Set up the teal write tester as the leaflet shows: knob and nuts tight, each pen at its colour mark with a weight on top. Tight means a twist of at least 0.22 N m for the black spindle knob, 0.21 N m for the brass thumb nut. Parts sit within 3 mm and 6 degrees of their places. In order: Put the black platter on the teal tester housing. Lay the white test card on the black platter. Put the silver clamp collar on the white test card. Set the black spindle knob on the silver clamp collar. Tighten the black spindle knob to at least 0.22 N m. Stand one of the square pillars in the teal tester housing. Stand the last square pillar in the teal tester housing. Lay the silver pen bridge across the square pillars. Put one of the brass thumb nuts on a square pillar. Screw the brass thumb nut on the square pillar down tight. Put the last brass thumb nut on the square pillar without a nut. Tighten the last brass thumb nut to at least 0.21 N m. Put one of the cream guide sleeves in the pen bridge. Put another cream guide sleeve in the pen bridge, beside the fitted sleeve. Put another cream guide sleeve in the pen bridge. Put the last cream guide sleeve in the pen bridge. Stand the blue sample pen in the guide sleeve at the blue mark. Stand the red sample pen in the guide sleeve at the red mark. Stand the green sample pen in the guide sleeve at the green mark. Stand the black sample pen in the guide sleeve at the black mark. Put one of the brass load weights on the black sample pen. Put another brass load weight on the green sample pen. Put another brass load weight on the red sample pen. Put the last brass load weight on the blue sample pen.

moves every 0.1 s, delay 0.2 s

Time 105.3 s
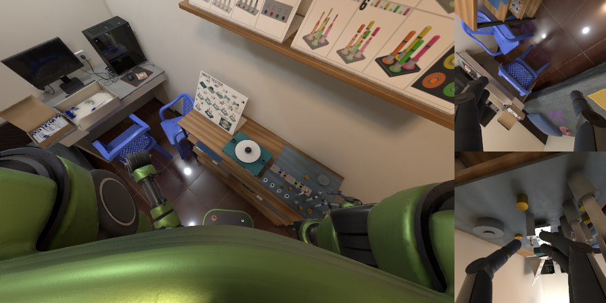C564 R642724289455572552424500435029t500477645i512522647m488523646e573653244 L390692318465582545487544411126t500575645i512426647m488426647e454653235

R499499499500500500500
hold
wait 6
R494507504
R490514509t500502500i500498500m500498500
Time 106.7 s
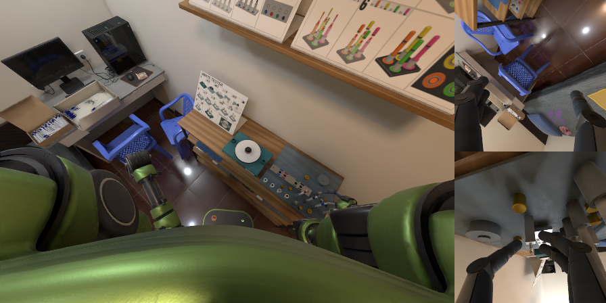C564 R639729293454572553424500435024t500479645i512520646m488521646e573653244 L390692318465582545487544411126t500575645i512426647m488426647e454653235

Rt500504500i500495500m500496500
Rt500504500i500495500m500495500
Rt500504500i500495500
Rt500504499i500496499m500496499
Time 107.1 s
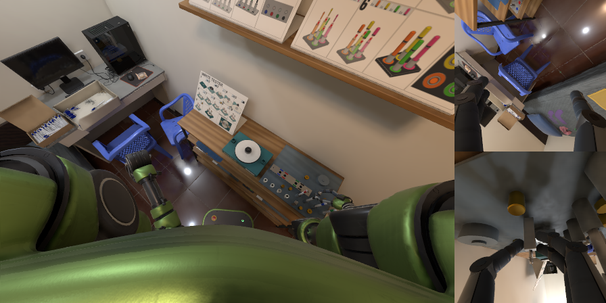C564 R638731294455572553423499436016t500483645i512516647m488515647e572654244 L390692318465582545487544411126t500575645i512426647m488426647e455653235

Rt500514494i500490496m500490496
Rt500522489i500484492m500484492
R499493500t500519491i500486494m500486494
R499481500i500485494m500485494
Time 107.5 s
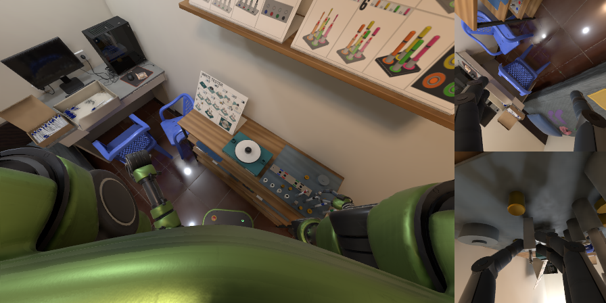C564 R638731294455572553423499436013t500485645i512514646m488514647e572654244 L390692318465582545487544411126t500575645i512426647m488426647e455653235

R497471504500493499500t500519491i500483493m500483493
R493469512499481498500t500520491i500482493m500482493
R488474521498467497500
R483482529497456495500
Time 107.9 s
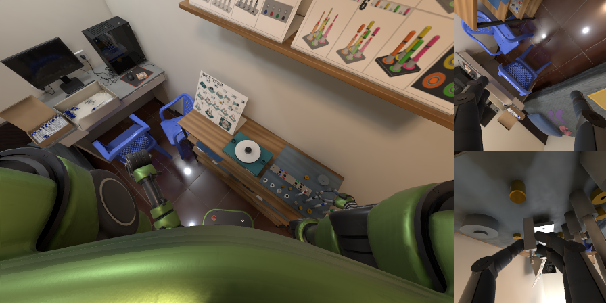C564 R637724296452572550428500431012t500485644i512514646m488514646e571654245 L390692318465582545487544411126t500575645i512426647m488426647e455653235

R478490533496449494500
R474496535496446493500
R471498536496445493500
R469500537497445492500
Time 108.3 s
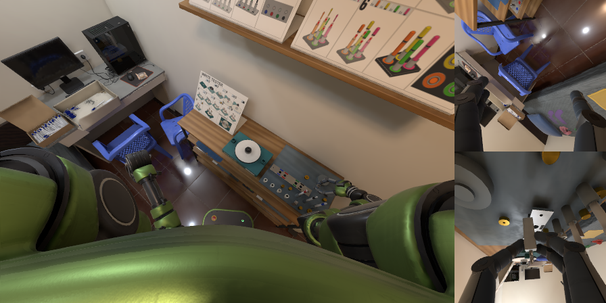C564 R628720306439578511482499402012t500485644i512514646m488514647e581651252 L390692318465582545487544411126t500575645i512426647m488426647e454653235

R468501537497445491500
R467502536497445490500t500519492i500484493m500483493
R467503535497446489500
R466503535497446488500
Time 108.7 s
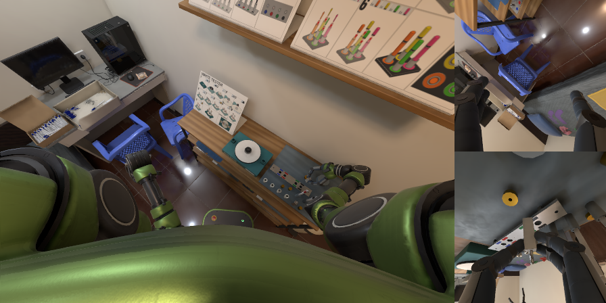C564 R619721318454584471544493410012t500485644i512514646m488514647e587646266 L390692318465582545487544411126t500575645i512426647m488426647e454653235

R465504534497446487500
R465504534498447486500
R465503533499447485500
R466503532499447484500
